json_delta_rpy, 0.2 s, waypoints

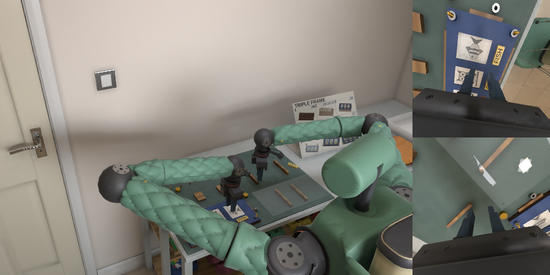R 686 -123 87, 0 1 -100, -86 52 1, 31. L 568 106 89, 0 0 -100, -100 1 0, 29. Base. Camera -443 775 1188, 74 -40 -53, -47 -88 1

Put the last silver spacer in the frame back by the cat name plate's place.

{"right": {"position": {"x": 26.2, "y": -102.2, "z": -6.4}, "rotation": {"roll": -0.4, "pitch": -0.2, "yaw": -11.9}}, "left": {"position": {"x": -1.7, "y": -101.5, "z": -11.1}, "rotation": {"roll": 0.0, "pitch": -0.3, "yaw": 0.6}, "grip": 0.26}, "base": {"forward": 0.3, "left": 0.7, "turn_left": 0.0}}
